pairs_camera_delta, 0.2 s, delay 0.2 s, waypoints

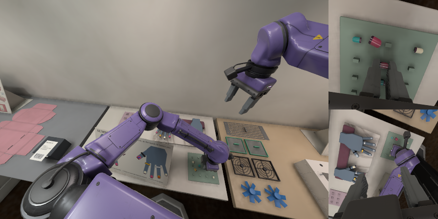R 266 -20 405, 0 69 72, 37 67 -64, 60. L 237 324 628, 0 68 73, -13 73 -68, 14. Base. Camera 704, 0 -69 -73

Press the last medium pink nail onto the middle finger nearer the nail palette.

R: position x=+0 y=+0 z=+0 | L: position x=+0 y=-8 z=-9 rotation rx=-0.5 ry=-0.3 rz=-0.5 grip=-5 | base forward=+1 left=+0 turn_left=+0.0
